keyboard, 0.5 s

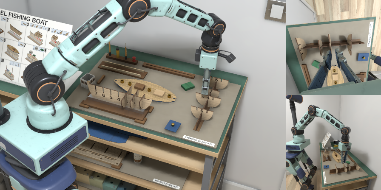R 246 1103 1377, 0 100 0, -21 0 -98, 16. Camera 2017, 0 64 77, 100 0 0

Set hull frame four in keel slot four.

> d29 f31 e9
